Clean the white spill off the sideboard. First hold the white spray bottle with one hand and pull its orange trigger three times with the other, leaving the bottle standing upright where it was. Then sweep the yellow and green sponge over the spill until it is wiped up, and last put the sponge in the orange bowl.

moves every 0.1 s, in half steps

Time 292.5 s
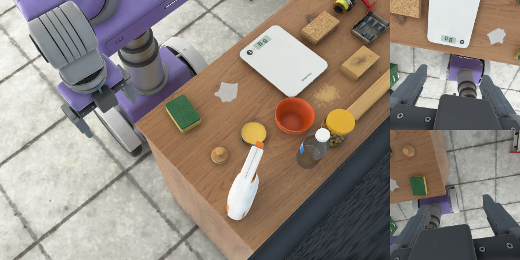C565 R450653330500600500426500433094e409598392 L531668426500600500426500433094e499591491

R500500500500500500474 L500500500500500500460
R506504498499498496500 L498502490497502497460
R514510492495496491500 L498504477490502495460
R524518489490494485500 L497508458482504492500
R535526485485492478500 L495512442476508488460
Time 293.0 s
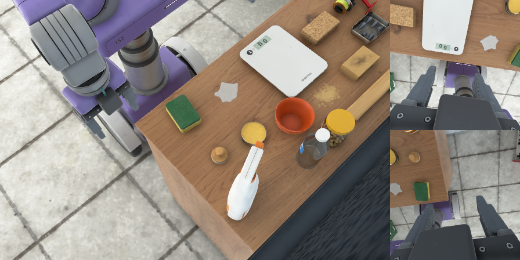C565 R454656328508600495428503431068e408598393 L531669419505599491424498435058e499591491

R542530482481492473500 L493514430473510487460
R543532479480490471500 L493512426469508486460
R543530479480490471500 L492512424468508484463
R544530481480490469500 L493510426468510484500
R544528481480490469500 L492512424468510484500
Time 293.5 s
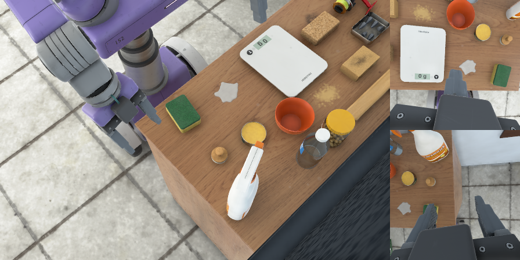C565 R466664323536591480436509423068e402596394 L529673399517592464418493444000e499591488

R544528481482490470500 L493512426468508484500
R546530480482488470500 L493510426468508484500
R545530483480488471500 L493510426468510484500
R539524485482492475500 L492508434471508485500
R529518487486494480500 L493506447476506488500
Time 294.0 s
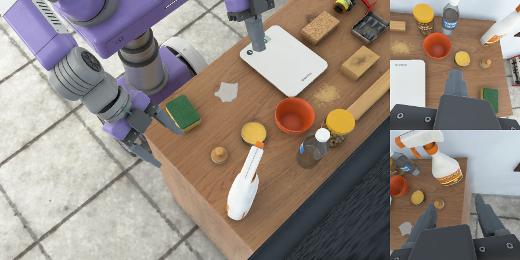C565 R477671319559575471446511416068e399599391 L528675381525575439413491452000e497592479

R524516489489494483500 L493506458481506490500
R522516491489494483500 L493508460485506493500
R526516490488494481500 L494506455482506492500
R530520489488492481500 L494502451479506489500
R531522486486492480500 L494500445476506488500
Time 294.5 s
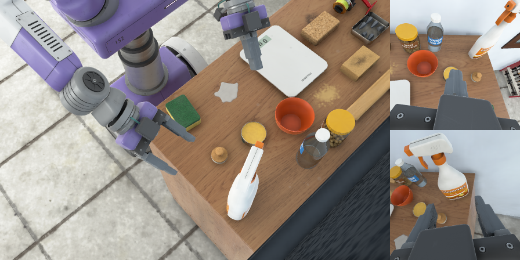C565 R484676316573561469453510412068e394606383 L526677368527562426409491459000e480593462

R537524486484490476500 L496502438471506485500
R542524486481490473500 L496504433468508484500
R540524483480490469500 L492506428468508482500
R540522483480490469500 L490506429468508484500
R541520484480490469500 L488508430468510484500
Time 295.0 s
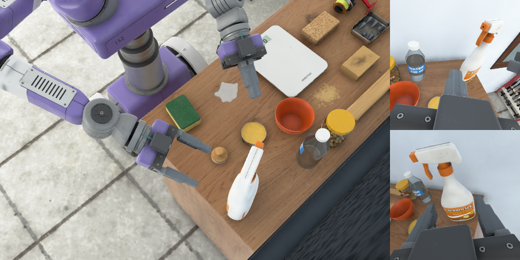C565 R495683312588535468464506407068e381635366 L524678350528534410405495469000e465607440

R542520486480490469500 L491508431468510484500
R537520486482490470500 L490508435471508485500
R532520488484492476500 L489506444474506488500
R523516493489494483500 L493504460482506492500
R516512498493496488500 L495502474487504494500
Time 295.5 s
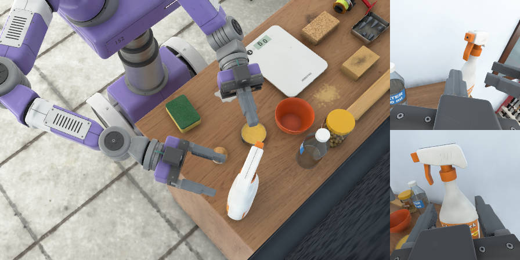C565 R503688309595511471471501404068e381670361 L522680335524511404403500476000e464623427

R509506501495498493500
R503502501
L500498500
hold
R506500498 L500500496
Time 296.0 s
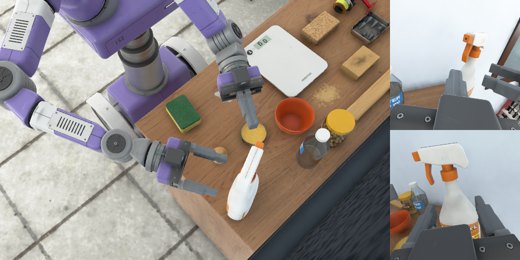C565 R504688309596509472472500404068e382674361 L522680334524509403403500476000e464625426

R523502493500498500500 L503498480500498500500
R543502490 L505498464
R559504486 L508498448
R563504485500498500491 L510500443e511532485
R553504486 L508498452
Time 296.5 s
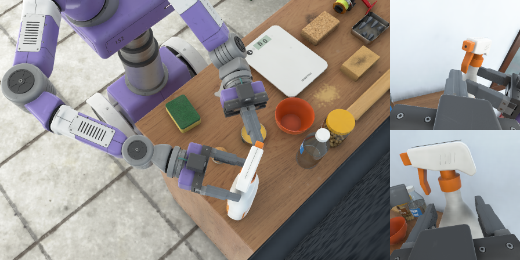C565 R517689306596508474474500404068e394675359 L524680323525509403403500475000e466630423

R538502488 L506500466
R519500495 L502498482
R506500500 L500500496
R498500501500500500491
hold
